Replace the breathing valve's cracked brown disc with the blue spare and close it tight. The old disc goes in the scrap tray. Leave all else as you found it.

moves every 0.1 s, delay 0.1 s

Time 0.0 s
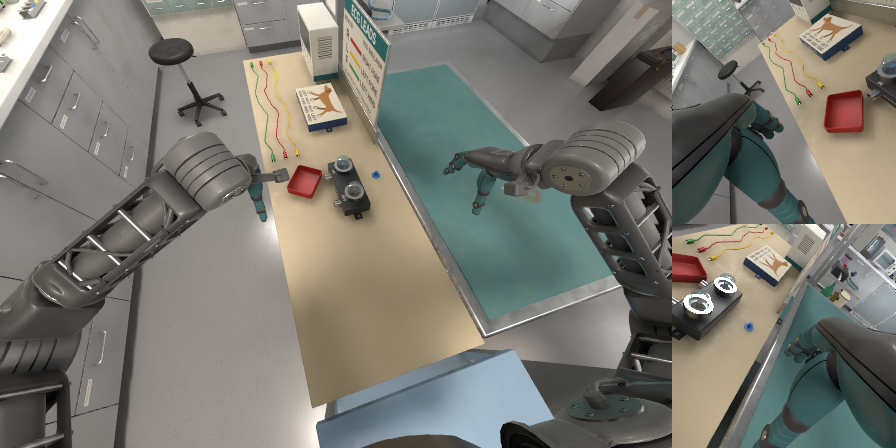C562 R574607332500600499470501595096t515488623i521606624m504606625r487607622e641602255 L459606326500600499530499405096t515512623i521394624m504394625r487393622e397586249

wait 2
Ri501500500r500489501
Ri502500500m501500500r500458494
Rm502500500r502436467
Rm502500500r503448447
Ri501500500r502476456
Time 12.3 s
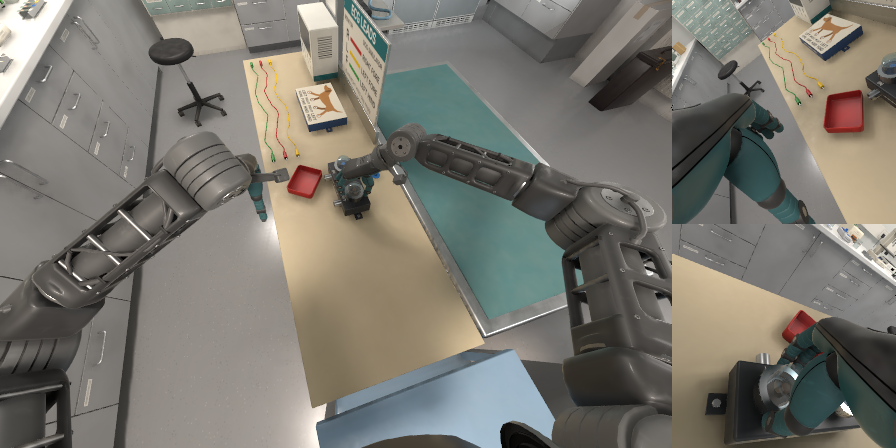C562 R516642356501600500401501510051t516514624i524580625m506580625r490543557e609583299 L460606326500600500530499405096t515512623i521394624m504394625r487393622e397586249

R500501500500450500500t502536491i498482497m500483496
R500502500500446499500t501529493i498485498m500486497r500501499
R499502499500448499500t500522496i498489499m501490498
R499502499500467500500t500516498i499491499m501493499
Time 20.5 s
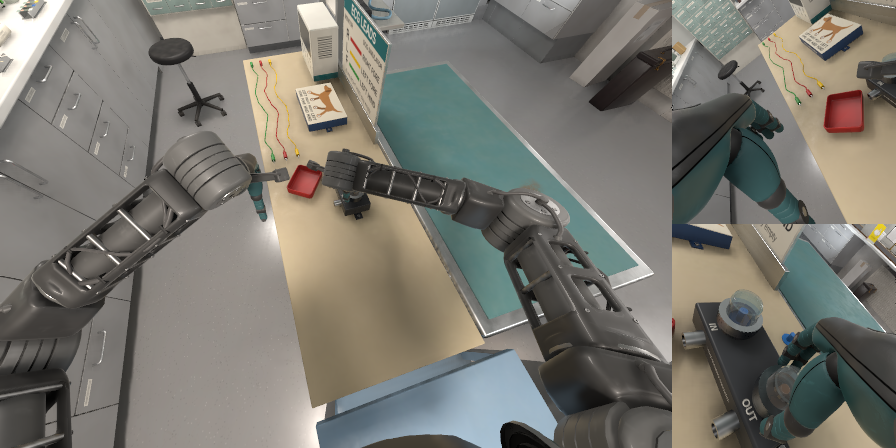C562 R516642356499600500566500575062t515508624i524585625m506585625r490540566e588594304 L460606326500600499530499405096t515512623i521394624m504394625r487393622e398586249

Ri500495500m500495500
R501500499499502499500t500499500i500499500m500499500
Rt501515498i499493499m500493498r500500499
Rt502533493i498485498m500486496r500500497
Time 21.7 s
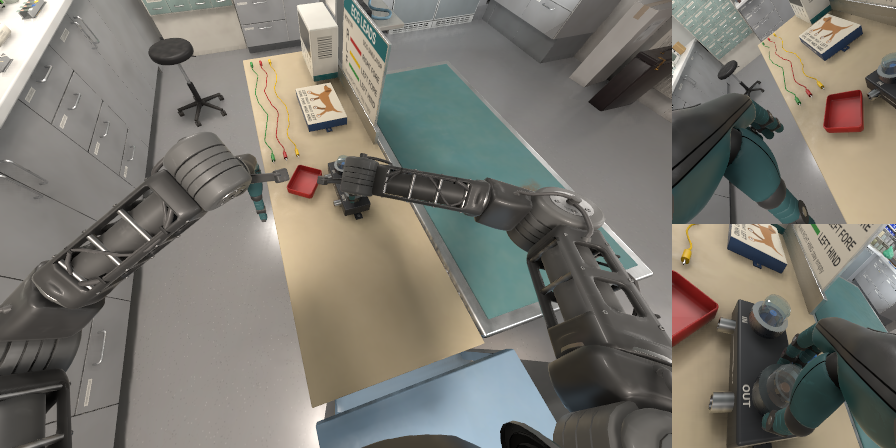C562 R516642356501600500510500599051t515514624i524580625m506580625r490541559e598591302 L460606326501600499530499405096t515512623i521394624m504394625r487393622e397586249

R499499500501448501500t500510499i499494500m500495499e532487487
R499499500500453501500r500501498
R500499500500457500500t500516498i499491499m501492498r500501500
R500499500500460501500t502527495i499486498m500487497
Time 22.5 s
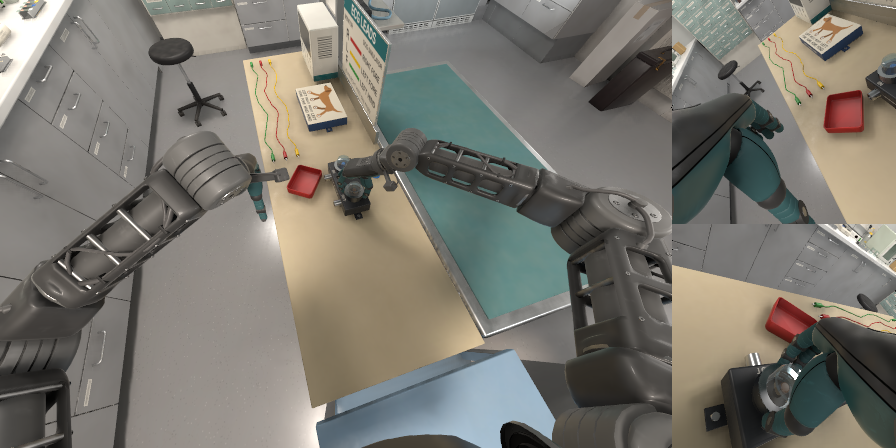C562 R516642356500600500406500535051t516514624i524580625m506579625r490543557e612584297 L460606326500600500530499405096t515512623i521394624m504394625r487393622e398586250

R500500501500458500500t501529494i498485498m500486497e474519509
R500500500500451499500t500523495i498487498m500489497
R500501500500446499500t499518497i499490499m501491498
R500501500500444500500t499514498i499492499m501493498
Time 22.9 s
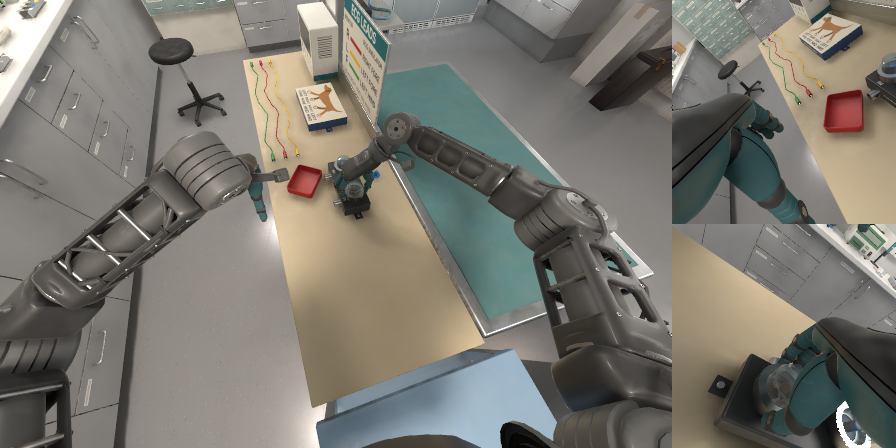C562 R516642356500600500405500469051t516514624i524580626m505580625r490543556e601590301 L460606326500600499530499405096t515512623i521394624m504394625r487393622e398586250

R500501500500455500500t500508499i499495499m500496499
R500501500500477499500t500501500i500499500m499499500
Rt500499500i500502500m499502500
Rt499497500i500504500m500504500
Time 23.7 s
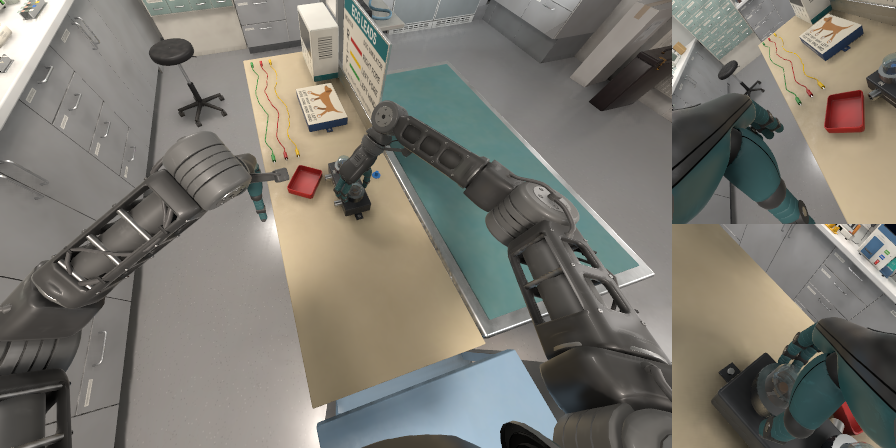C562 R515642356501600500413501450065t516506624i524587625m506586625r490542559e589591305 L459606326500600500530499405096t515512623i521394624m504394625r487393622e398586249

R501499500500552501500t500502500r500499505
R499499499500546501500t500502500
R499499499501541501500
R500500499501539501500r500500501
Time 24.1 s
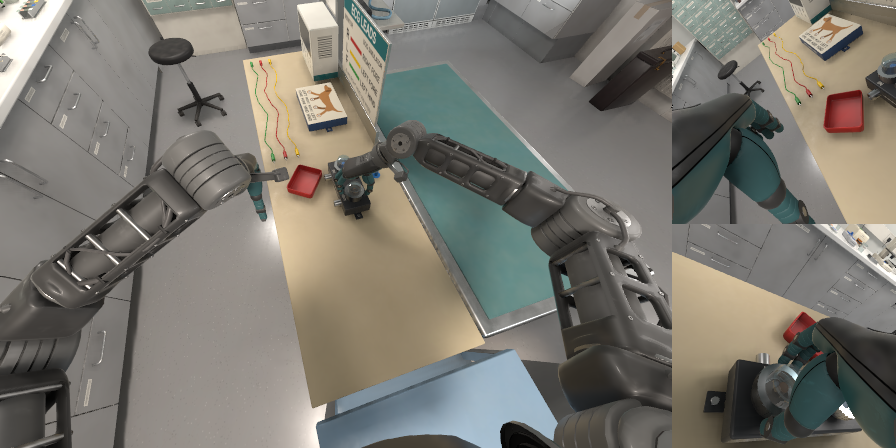C562 R516641356501600500401501514062t515508624i524585625m506585625r490540565e608589298 L460606326501600499530499405096t515512623i521394624m504394625r487393622e398586250

R500500500500539501500
R499500500500539501500
R499499500500540501500
R500500500500541501500
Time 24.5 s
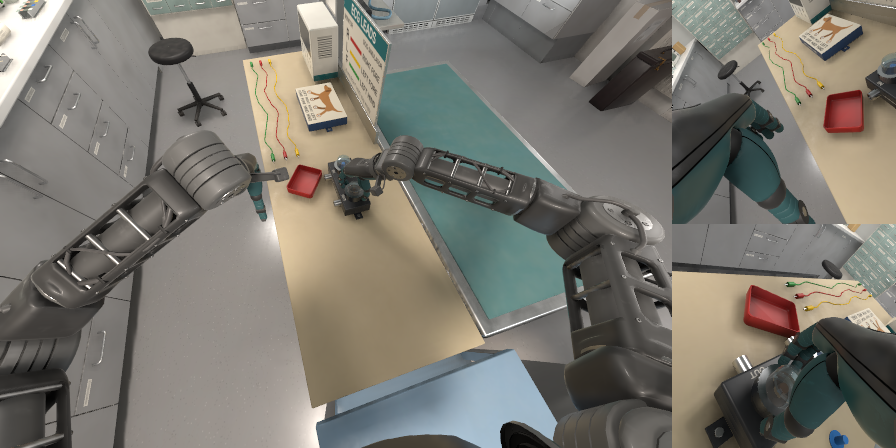C562 R516642356500600500430500571062t515509624i524585625m506585625r490540566e613588295 L459606326500600499530499405096t515512623i521394624m504394625r487393622e398586250

R499500500500543500500
R499500500500548500500
R499500500500553500500e465509514
R500500500500556500500
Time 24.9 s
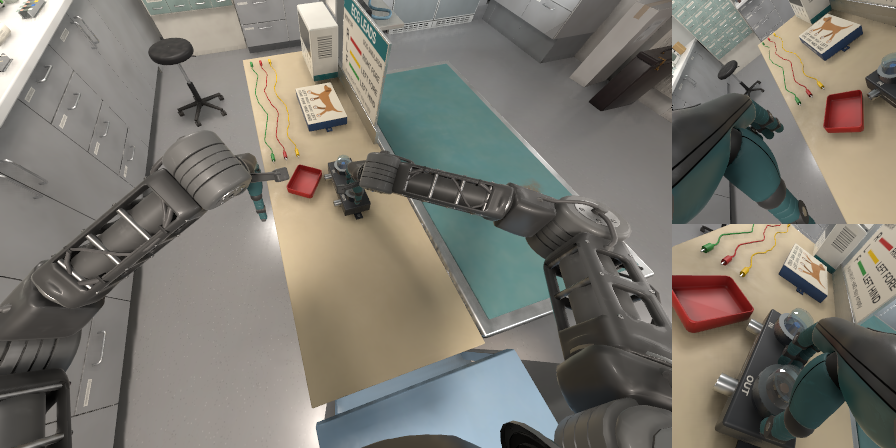C562 R516642356500600500491500600062t515509624i524585625m506585625r490540566e606592298 L460606326500600499530499405096t515512623i521394624m504394625r487393622e398586250

R500500501500557500500e451510514
R500502500499556500500
R500501499499552499500t500505500i500495500m500495500
R500501498499533499500
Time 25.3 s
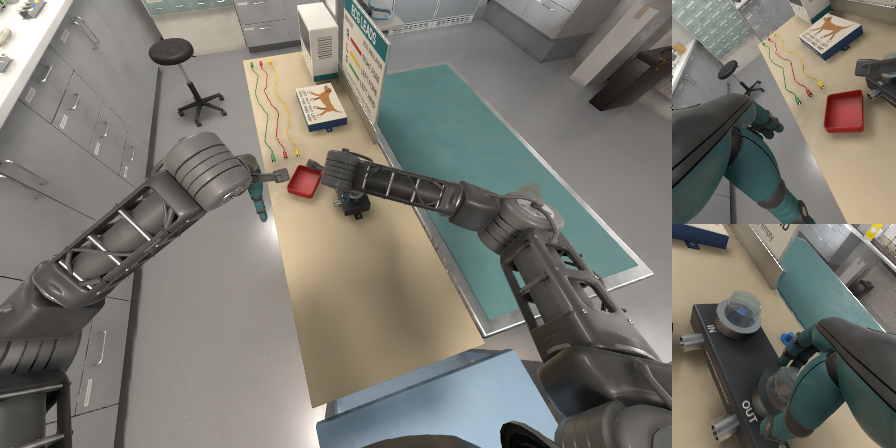C562 R516642356499600501567500574062t515509624i524585625m506585625r490540566e587596303 L460606326500600499530499405096t515512623i521394624m504394625r487393622e398586249

R500501499499512499500t500501500i500495500m500495500
Rt499500500i500499500m500499500
R500501499499496499500t501517498i499492499m500493498r500500499e502495502
R499500500500476500500t503536493i498485498m499485496r500500497
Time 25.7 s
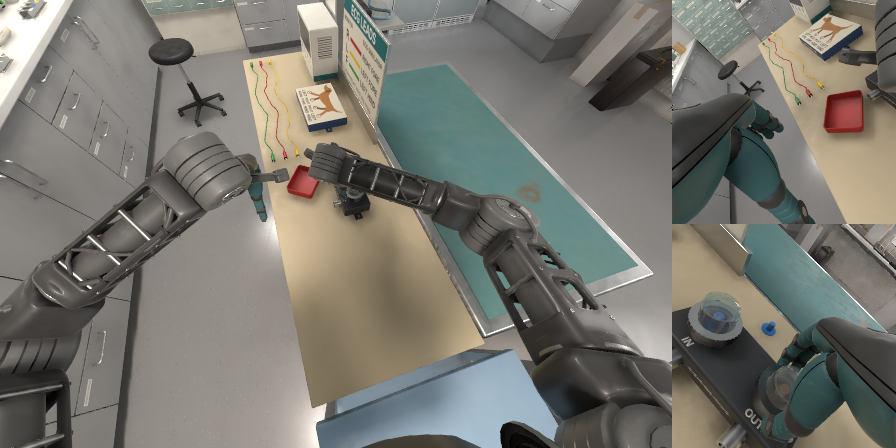C562 R516642356500600500580500560056t515510624i524581625m506581626r490540566e579598304 L460606326500600499530499405096t515512623i521394624m504394625r487393622e397586249

R500500500500455500500t504546485i498478495m499479493
R501499500500446500500t505544486i498478496r500500497
R501499500500444500500t504545485i498476495m500477493r500500497e550487488
R501499501501444500500t502541487i498477495m500479494
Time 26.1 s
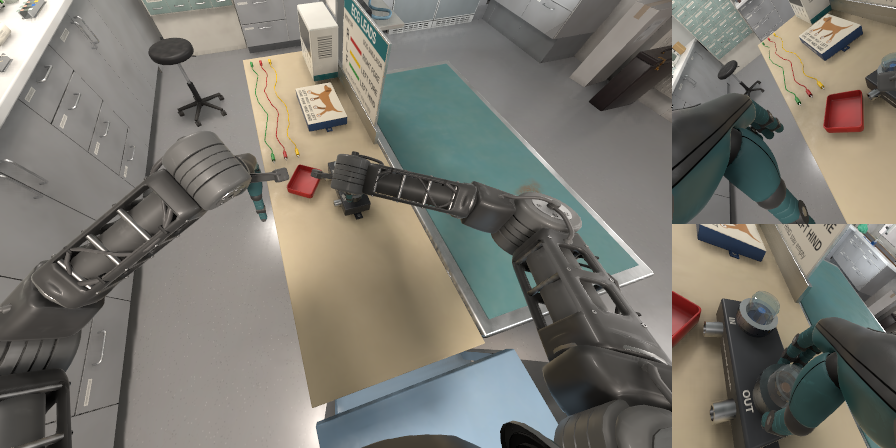C562 R515642356500600500528500596051t516514624i523580625m506580625r490540563e593595302 L459606326500600499530499405096t515512623i521394624m504394625r487393622e397586250

R501499501501445500500t501535491i499481497m500482496r500500497
R500499501500449500500t500528494i499486498m500486497r500500497
R500499501500453500500t499519497i499490499m500490498e522484492
R500499501500456501500t499514498i499493499m500492499r500501497
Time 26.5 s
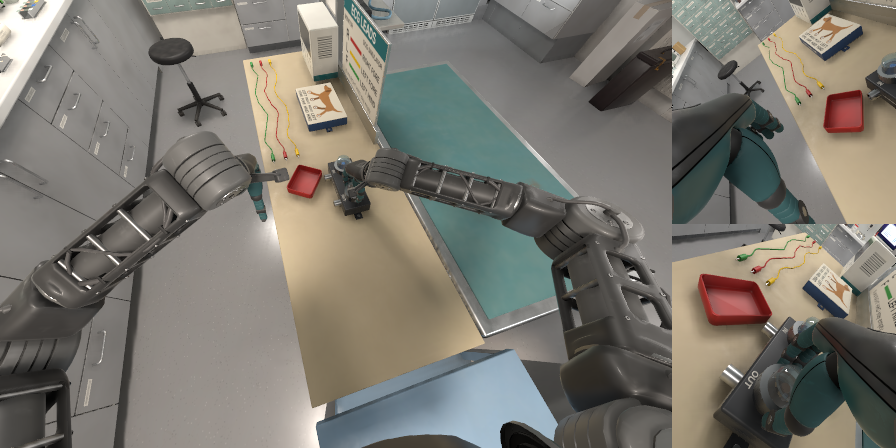C562 R515642356501600499452501588051t515514624i524580625m506580625r490540559e609590297 L460606326501600500530499405096t515512623i521394624m504394625r487393622e397586249

R501499501500459501500t499511499i500494500m500494499
R501499501500461501500t499510499
R501500501500461501500t500517498i499491499m500491498r500502499
R500500501500461500500t501528495i498485498m500486497r500501500
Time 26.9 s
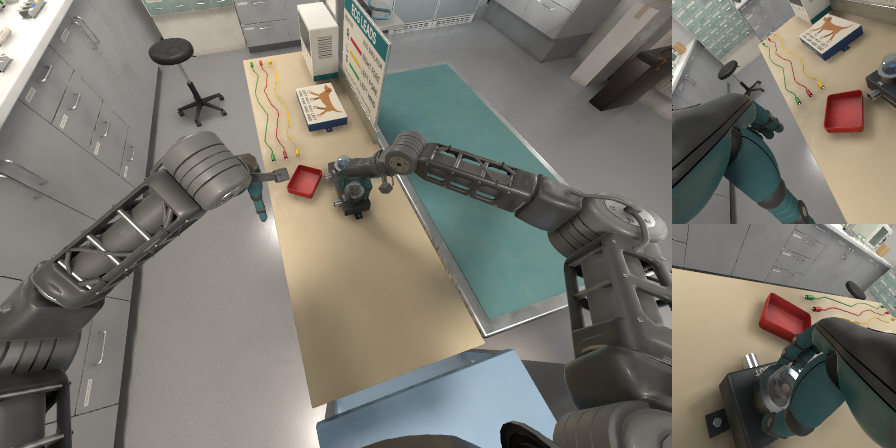C562 R516642356501600500414501550053t515513624i524580626m506581625r490541557e613587296 L459606326500600499530499405096t515512623i521394624m504394625r487393622e398586249

R500500502500460500500t503540489i498479496m500480495
R500500502500455500500m500480494
R500501501500450500500t502538489i498480496m499481495r500501500
R500501501499447500500t501536490i498481496m499482495e450499519
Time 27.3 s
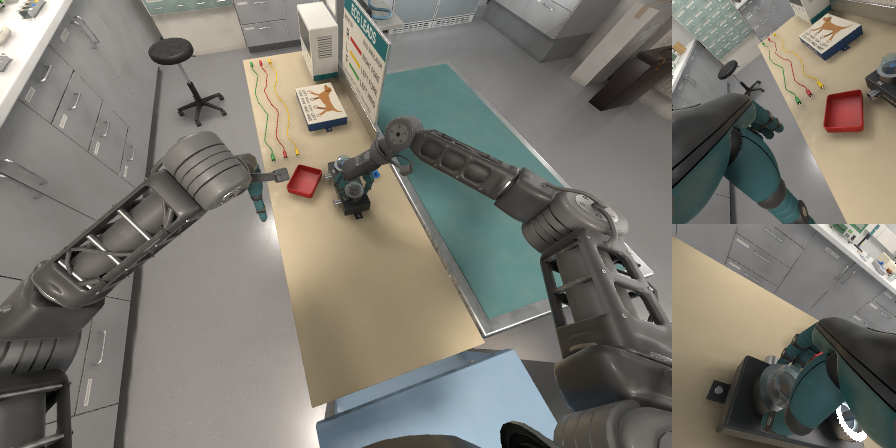C562 R516642356500600501402501482051t516514625i525580625m507580625r490542556e604590300 L460606326500600499530499405096t515512623i521394624m504394625r487393622e398586250

R500501501499445500500t500529493i498485497m499485496
R499501500500460500500t500513499i499493500m500493499
R499501500500483500500t500499500i500500501m501500500r500499500
Rt500498500i500503500m501503500
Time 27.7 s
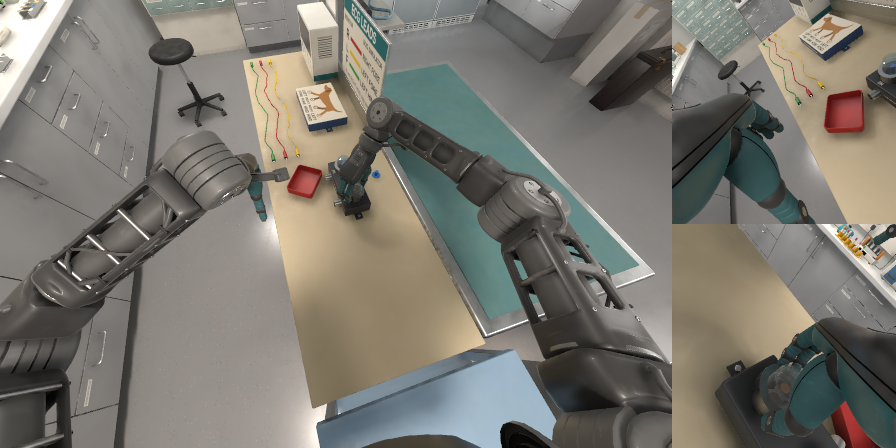C562 R516641356499600500432500426052t516513624i524580625m506580625r490543556e584589306 L459606326500600500530499405096t515512623i521394624m504394625r487393622e398586250

Rt499496500i500504500m500504500
Rt499495500i500505500m500505500r500499503
Ri500503500r500499505
Rt499499500i500501500m500501500r500498506
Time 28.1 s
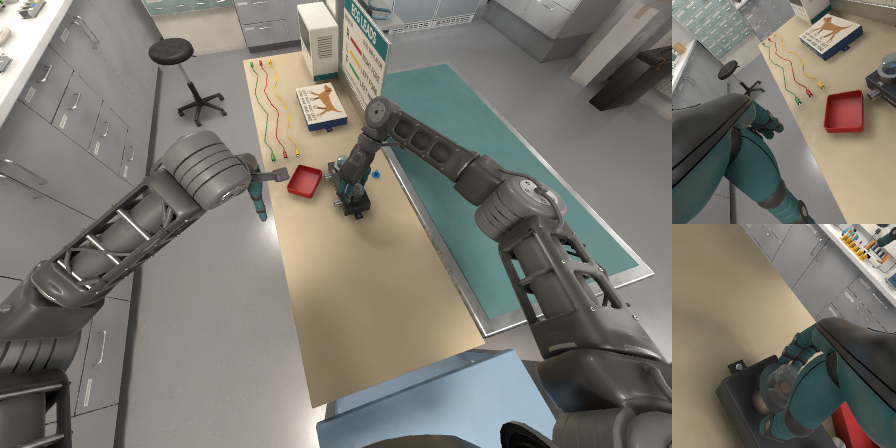C562 R515641356500600500433500426060t516509625i524584626m507584625r490542557e583588306 L460606326500600499530499405096t515512623i521394624m504394625r487393622e398586250

R500500500500516499500m500499500r500499506
R501500500500539500500r500499505e544503489
R503500500500551500500t500501500
R503499499500553501500
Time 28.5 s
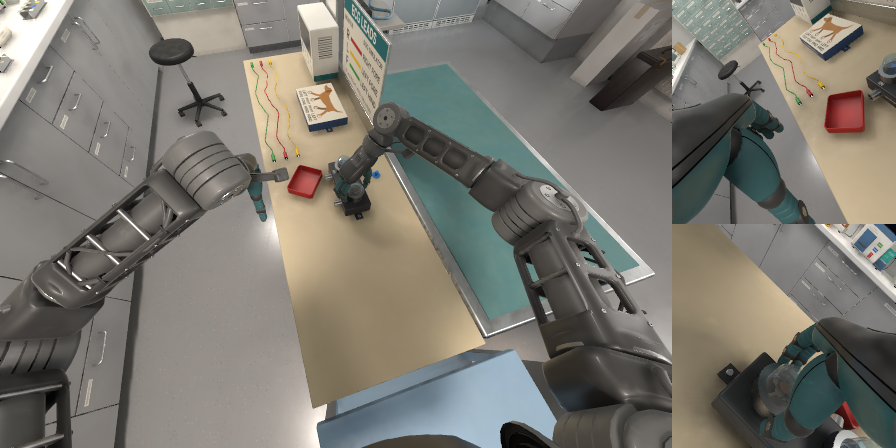C562 R516642356501600500411501455062t515508624i524585626m507585625r490540565e591590304 L459606326500600500530499405096t515512623i521394624m504394625r487393622e398586249

R499499499500549502500
R499499500500543502500e531491487
R500499500500540501500
R500498500500538501500
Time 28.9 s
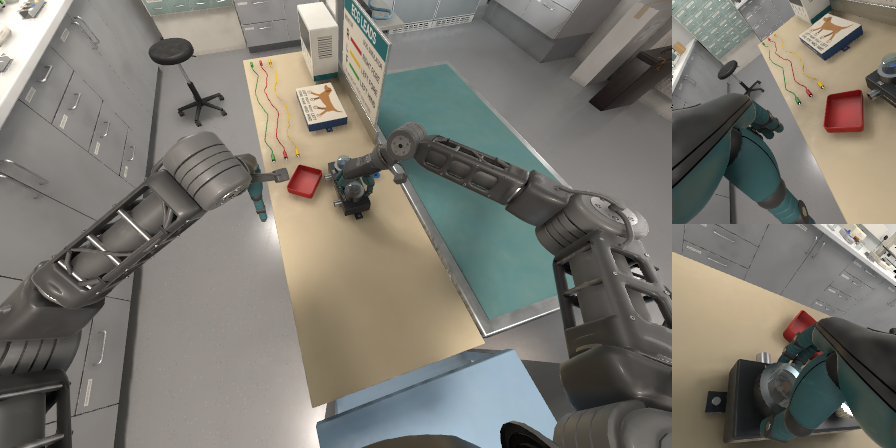C562 R516642356501600500403501523062t515508624i524585626m507585625r490540566e609588298 L459606326500600499530499405096t515512623i521394624m504394625r487393622e398586249

R499499499500538501500e510499494
R499500499500538501500
R500500500500540500500
R500499501500543500500
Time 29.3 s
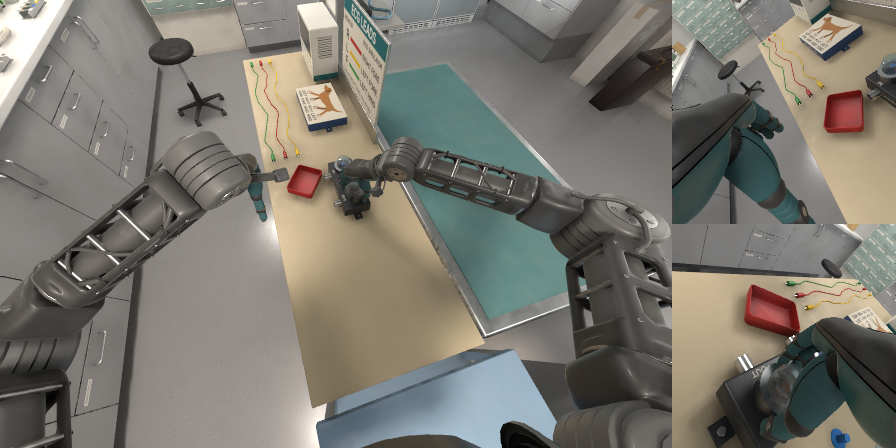C562 R516642355500600500430501572062t515508624i524585626m507585625r490540566e613587296 L459606326500600499530499405096t515512623i521394624m504394625r487393622e398586250

R499499501500546500500
R499500500500551500500
R499501500500555500500e464509515
R499501500500556500500
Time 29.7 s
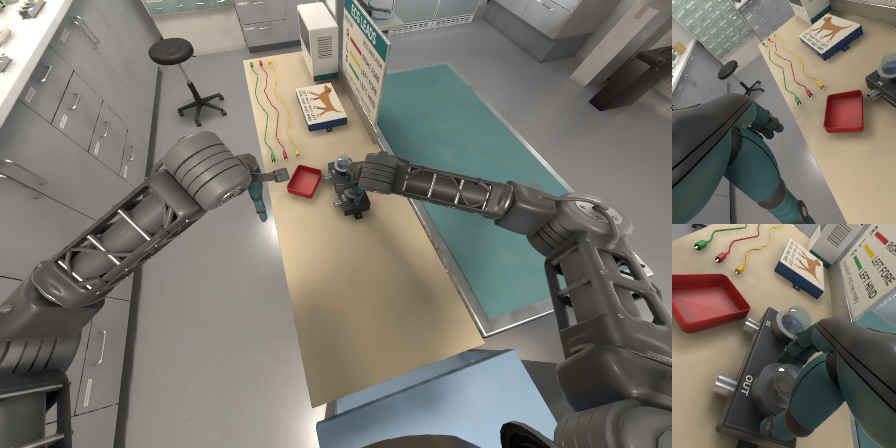C562 R516642356500600499495501600062t515508624i524585626m507585625r490540566e606590299 L460606326500600499530499405096t515512623i521394624m504394625r487393622e398586249

R500500500500556499500
R500501499499556499500e448511511
R500502499499549499500t500505500i499496500m500495500e454503509
R500501499499528499500
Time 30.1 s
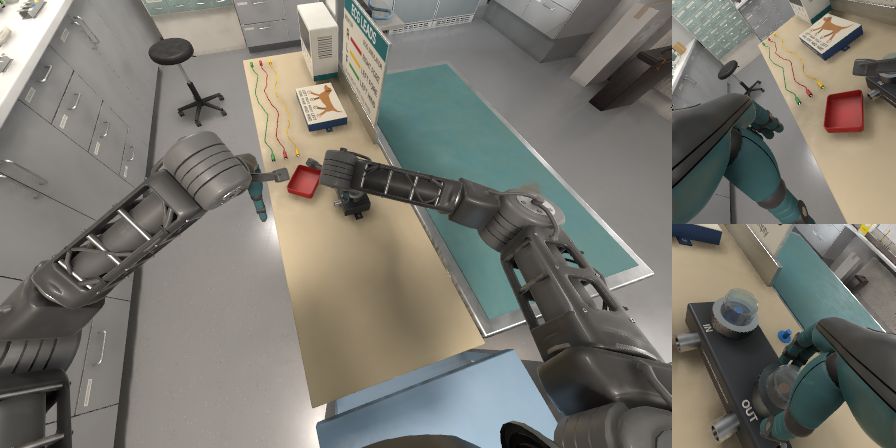C562 R516642356499600500570500572062t515508624i524585626m507585625r490540566e587595304 L460606326500600499530499405096t515512623i521394624m504394625r487393622e398586250

R500500500500509499500i500496500m500495500
R501500500t500499500i500496500m500499500
R500500500500493500500i500496500
R500500500500472500500t501512499i499495499m499494499
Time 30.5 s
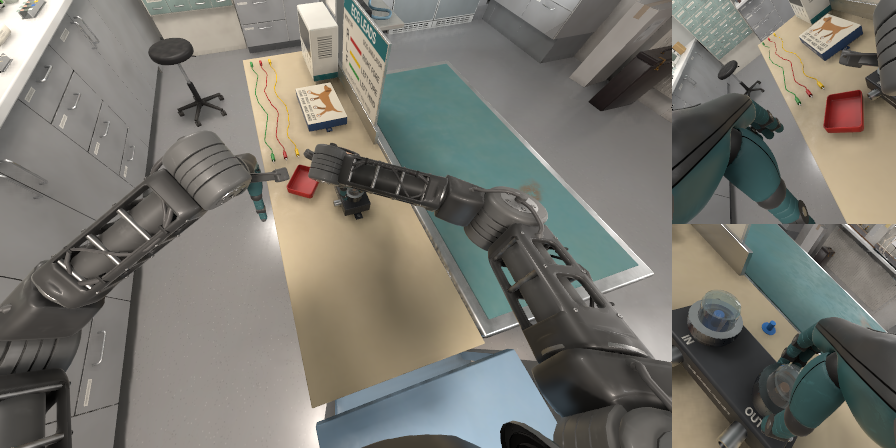C562 R516642356500600501580500560055t515511625i524581626m507581626r490540566e580595305 L460606326500600499530499405096t515512623i521394624m504394625r487393622e398586250

R500499500500453500500t502530494i499487498m499486496r500500497e542488495
R500499499500445499500t503544487i498479495m499478493
R500499500500444499500t503544486i498478495m500478493r500500497
R500499500500444500500t502544486i498476495m500476493r500500497e544488485
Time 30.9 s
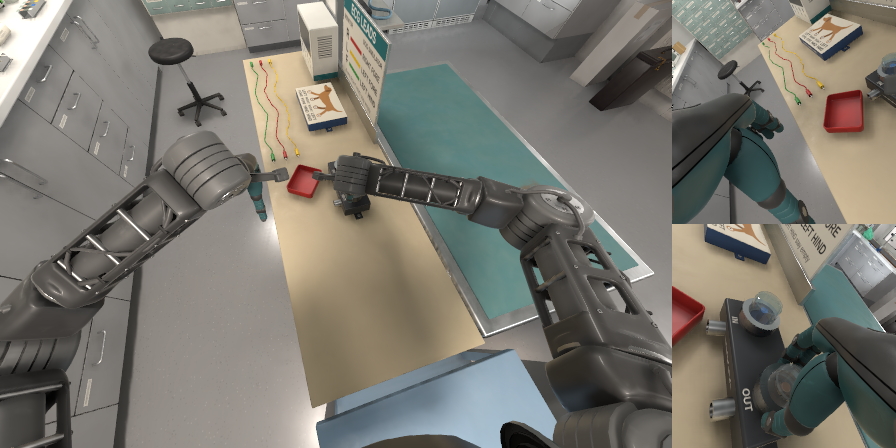C562 R516642356501600500524500597051t516514624i524580625m505580625r490540563e594591303 L460606326501600499530499405096t515512623i521394624m504394625r487393622e398586250

R501499500500445501500t502540488i498478496m500478494r500500497
R501498500500450501500t501533491i498482497m500482495e530487487
R501499500500455500500t500525495i498487498m500486497r500500497
R500499500500458500500t499516498i499491499m501490498
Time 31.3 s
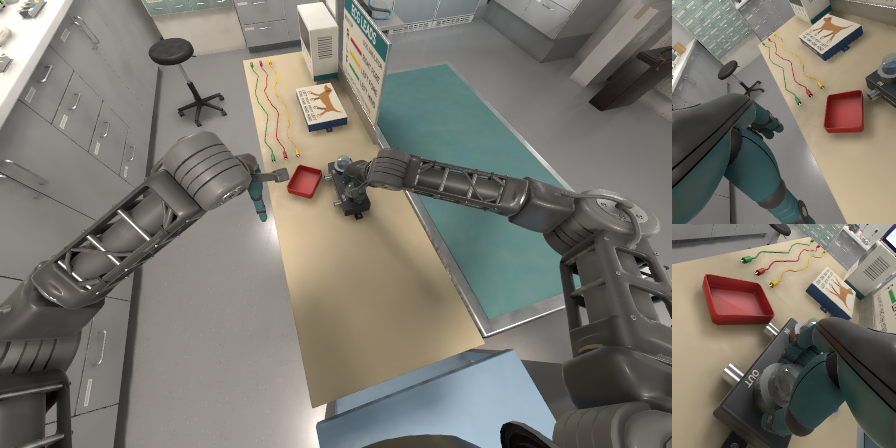C562 R516642356501600500449501586051t516514624i524580625m505580625r490540560e610586297 L459606326500600500530499405096t515512623i521394624m504394625r487393622e398586249

R501499500500461501500t498511499i499493500m501492499r500501497
R501499501500463501500t498508499i500495500m501493499
R501500501500463500500t499507500m501494499r500501499
R501500501500462500500t500513499i499492499m500491498r500502500
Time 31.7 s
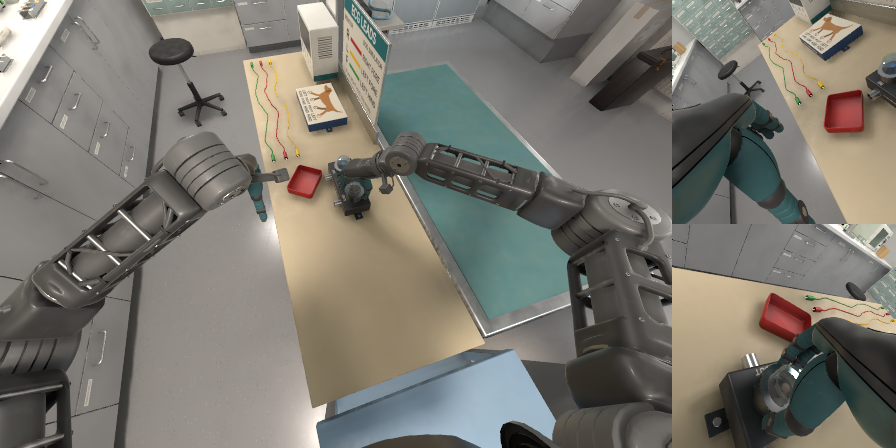C562 R516642356501600500410500544053t515513624i524580626m506581626r490541557e613585296 L459606326500600499530499405096t515512623i521394624m504394625r487393622e398586249

R501500501499461500500t501524496i498487498m500486497
R501500501499457500500t502536491i498481496m499480494e471516511
R501501501499450500500t503539489i498479496m499478494
R501501500499445500500t502537490i498480496m500479494r500500499
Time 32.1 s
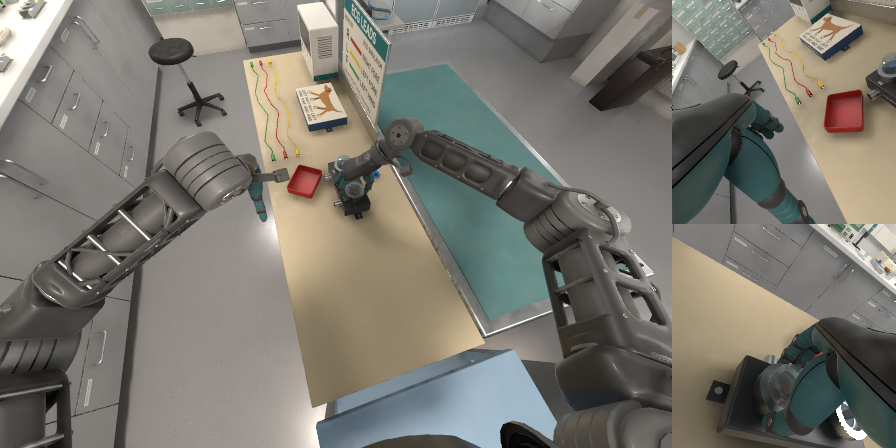C562 R516642356500600500400500492051t515513625i524579626m506580626r490543557e605589300 L460606326500600499530499405096t515512623i521394624m504394625r487393622e398586250

R500501500500444499500t502531493i498483497m500482495
R500501500500460499500t501514498i499492499m500492498
R500500499499483499500t500499500i500501500m499500500r500500501
R501501499499496499500t500498500i500503500m500503500r500500501
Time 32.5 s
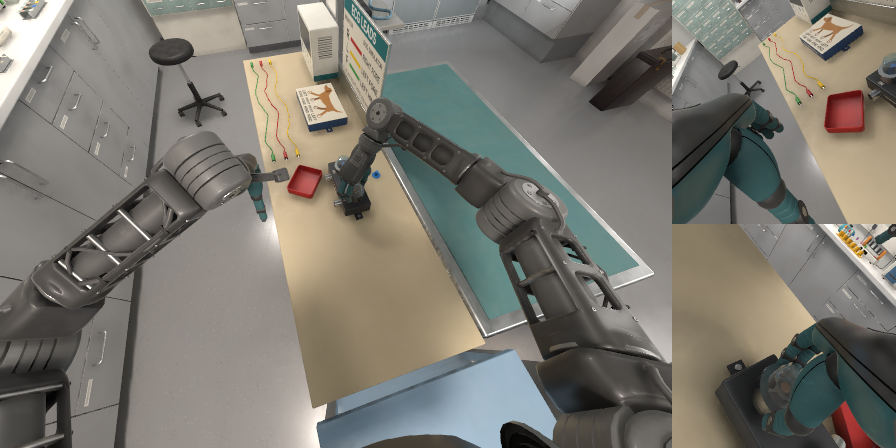C562 R516642356500600501431500428051t515513625i525579625m506580626r490543556e584590306 L459606326500600500530499405096t515512623i521394624m504394625r487393622e398586249

Rt500496500i500505500m500505500
Rt500496500i499505500m500505500r500499503
R500500500500500500500t500497500i499503500m500503500r500499505
Rt500498500i499502500m500502500r500498506
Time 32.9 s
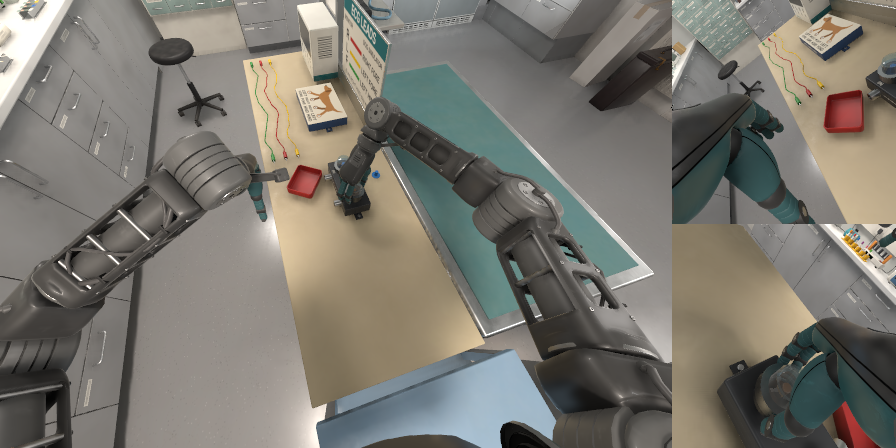C562 R516642356500600500434500425060t515509625i525584625m506585626r490543558e582590306 L460606326500600499530499405096t515512623i521394624m504394625r487393622e398586249

R500492500r500499505
R499483500500501500500i500501500r500499504
R499483501500518500500
R500490501500541500500e545499490
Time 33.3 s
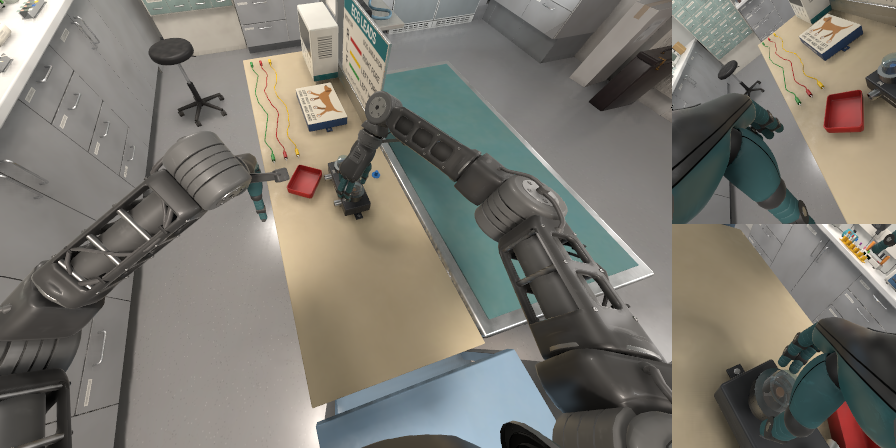C562 R515637356500600500431500428064t515507625i524586625m506586626r490541565e583588306 L459606326500600499530499405096t515512623i521394624m504394625r487393622e398586249

R502496500500552500500
R501498499500553501500
R499499499500542502500t500510500i500490500m500489500
R499499499500522502500t500511500i500488500m500488500
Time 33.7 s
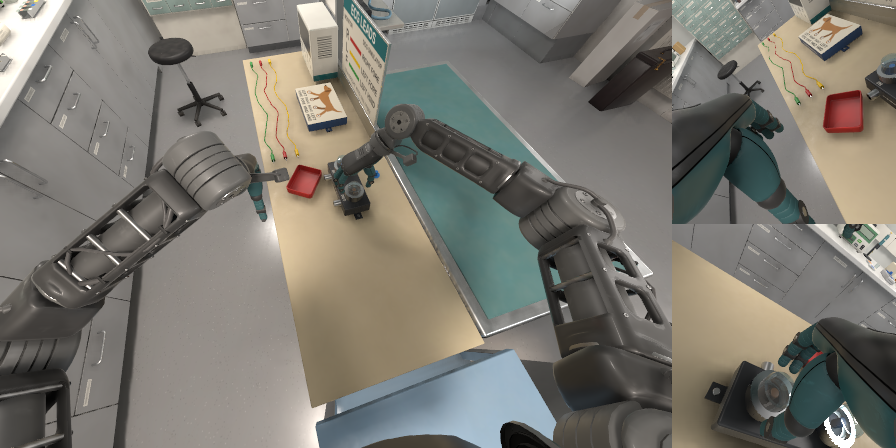C562 R516636356501600500400501492064t515507625i524586625m506586626r490540566e602588301 L460606326501600499530499405096t515512623i521394624m504394625r487393622e397586249

Rt500510500i500488500m500488500
R500501501t500510500i500493500
Rt500508500i500494500m500494500
Rt500503500i500495500m500495500
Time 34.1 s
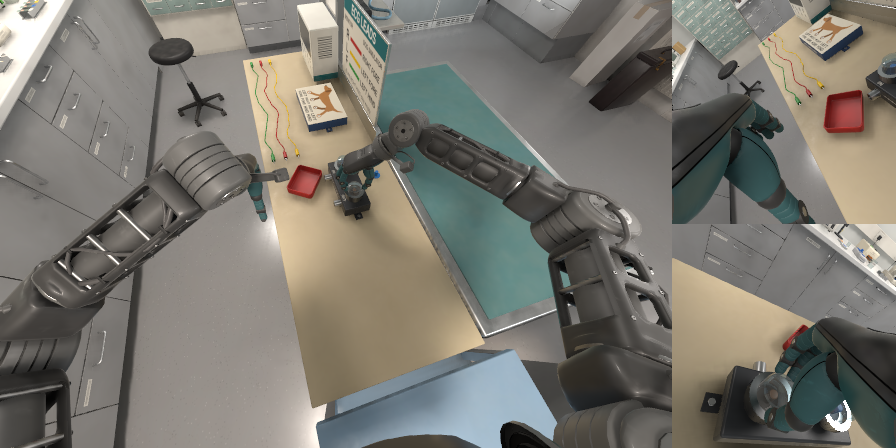C562 R516636356500600500400500503038t515520625i524573626m506573626r490540566e607588299 L459606326500600499530499405096t515512623i521394624m504394625r487393622e398586249

Rt501505499i499496499m500496499
Rt502523494i498488497m500490496r500500498
Rt504538486i498482494m500484493r500500497
R500496500500501500500t504538485i498481494m500484493
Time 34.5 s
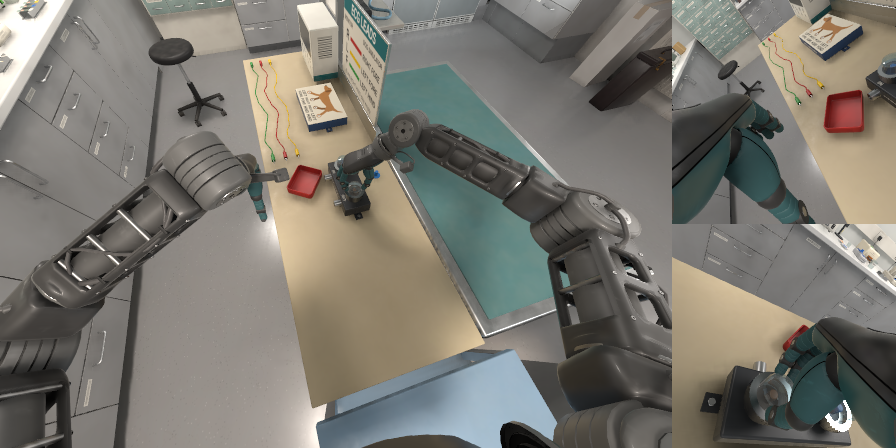C562 R515636356500600500400500503035t515521625i524571625m506570625r490540565e607588299 L459606326500600499530499405096t515512623i521394624m504394625r487393622e398586249

R500487500500505500500t504538485i498478494m499481493r500500497
R503479499500510500500t504536486i497479494r500500497
R509477497500514500500t503534488m499482494e518485493
R518482495500517500500t503529490i497483495m501485494r500500497
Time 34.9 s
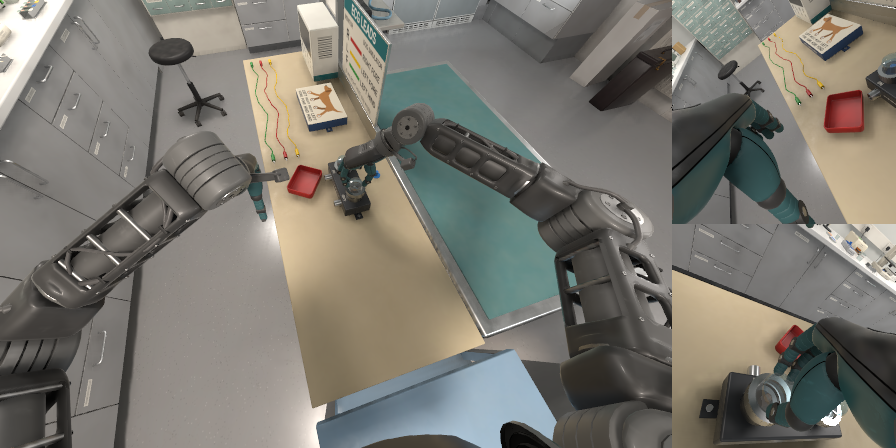C562 R516630355500600500401500514032t515523624i525571626m505570625r490541561e609586298 L459606326500600500530499405096t515512623i521394624m504394625r487393622e398586249

R528494492500518500500t502523494i498486497m501488496
R535503489500518500500t501517496i498489498m501491497r500501497
R539507487500518500500t500514497i499491498m500493498
R537509488500518500500t500511497i499492498m500495498
